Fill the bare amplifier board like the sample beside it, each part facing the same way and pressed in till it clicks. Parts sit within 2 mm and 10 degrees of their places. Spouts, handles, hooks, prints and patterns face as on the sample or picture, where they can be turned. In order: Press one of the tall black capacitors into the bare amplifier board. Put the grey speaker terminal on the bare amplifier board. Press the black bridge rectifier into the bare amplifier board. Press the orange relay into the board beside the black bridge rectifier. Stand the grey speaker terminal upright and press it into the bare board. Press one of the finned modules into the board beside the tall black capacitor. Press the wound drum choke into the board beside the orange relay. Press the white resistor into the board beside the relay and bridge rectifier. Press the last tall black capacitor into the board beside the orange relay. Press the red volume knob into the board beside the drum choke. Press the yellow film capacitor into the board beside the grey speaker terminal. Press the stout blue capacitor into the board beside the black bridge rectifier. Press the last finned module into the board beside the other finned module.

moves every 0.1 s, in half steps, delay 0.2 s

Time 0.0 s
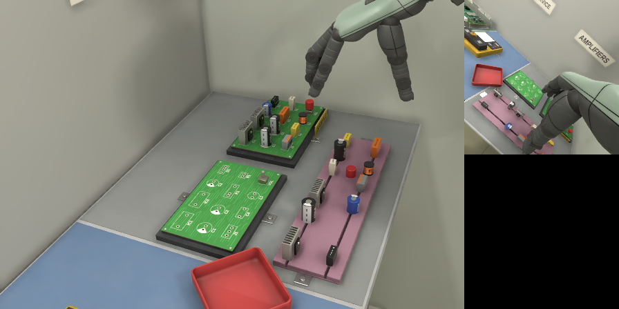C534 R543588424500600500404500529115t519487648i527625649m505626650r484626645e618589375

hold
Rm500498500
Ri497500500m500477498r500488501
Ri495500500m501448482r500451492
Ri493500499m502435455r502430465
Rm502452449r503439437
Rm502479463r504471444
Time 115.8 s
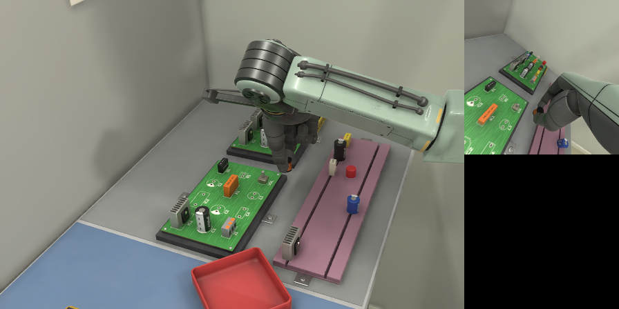C534 R513627435501600501543499590004t520540649i521574650m509554576r486551568e587583380

R459526490
R481516496
hold
hold
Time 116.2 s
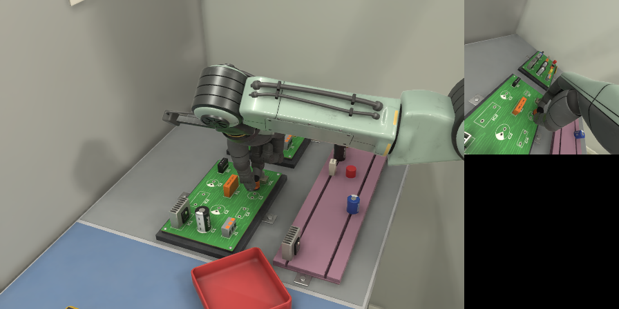C534 R500634431501600500543499590004t520540649i521574650m509554576r486551567e574579381

R502500501499500502500
hold
R500500500
hold
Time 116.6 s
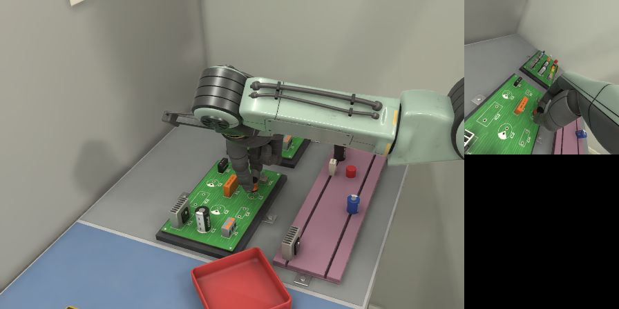C534 R500634431500600500543500590004t520540649i521574650m509554576r486551567e574579382

hold
R501502498501502498500
R501504498
R501506498503502499500t502511496
R500508500
R500508500
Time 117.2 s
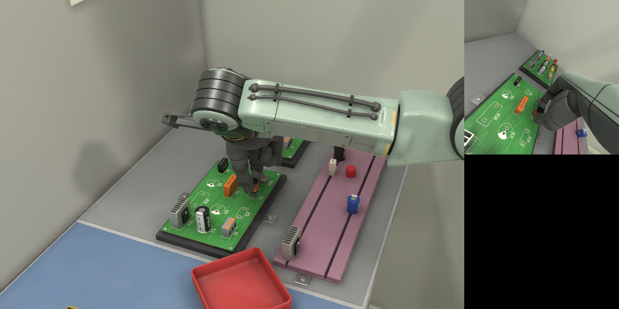C534 R500635431501600501544499590004t520540649i521574650m509554576r486551567e574579381

R500510500
R500510500
R500508500
R500504500
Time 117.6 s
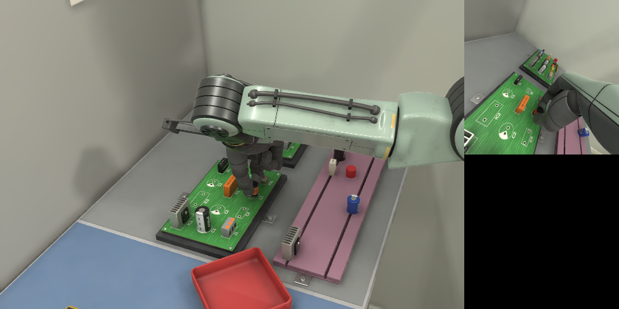C534 R500637431501600501545498589005t520540648i521574650m509554576r486551567e574579381

hold
hold
Rt501506498i501494498
Rt500501500i500499500
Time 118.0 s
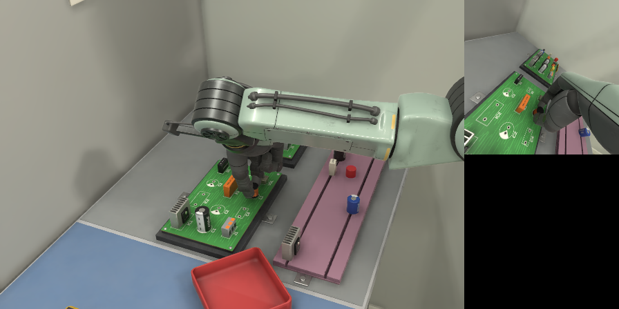C534 R500637431501600501545498589005t520540648i521574650m509554576r486551567e574579381

Rt500499500i500501500
hold
Rt500499500i500501500
Ri500501500
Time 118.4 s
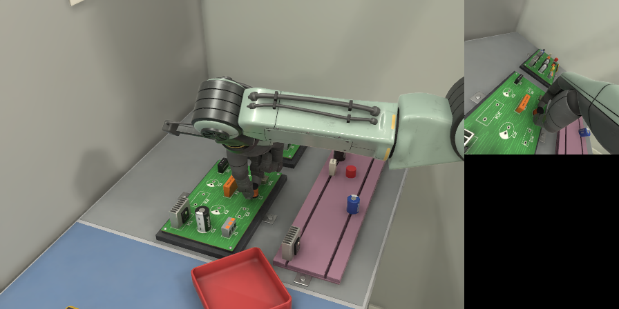C534 R500637431501600501545498589007t520538648i521575650m509554576r486551567e574579381

Rt500497500i499503500
hold
Rm500500501r500500501
Rm500501504r500498506
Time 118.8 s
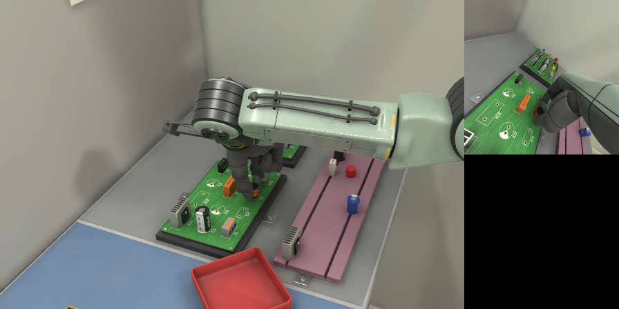C534 R500638431501600501545499589010t520537648i521577650m509554576r486551567e574579381

R498498499t500499500m500500506r500497508
R498496499m499499509r500497508
R500490500m499498507r500499506
R502482501m499500504r500500505
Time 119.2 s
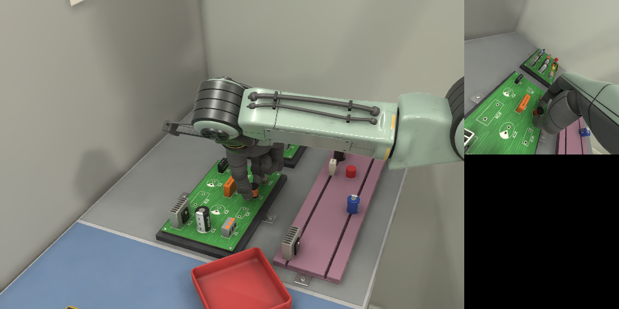C534 R500637431501600501545499589012t520535648i521578650m509554581r486549573e573579381

R502480501m500500503
R500486500m500500503
R500492500
Rm500500502
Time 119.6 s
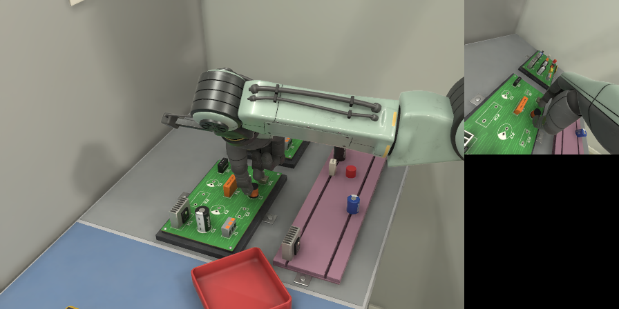C534 R500634431500600501545499589012t520535648i521578650m508553587r486548579e574579381

hold
hold
Rt500502501i500496500
Rt500504501i501494500
Rt500504500
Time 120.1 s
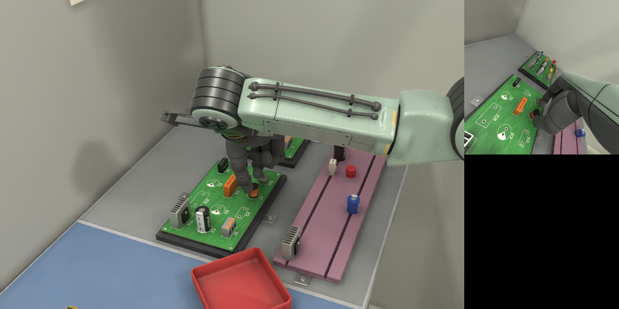C534 R500633431501600501545499589012t520535648i521578650m508553589r486548579e574579381

Rt500506500i501494500
Rt500506500i500494500
Rt500505500i500494500
Rt500505500i501494500
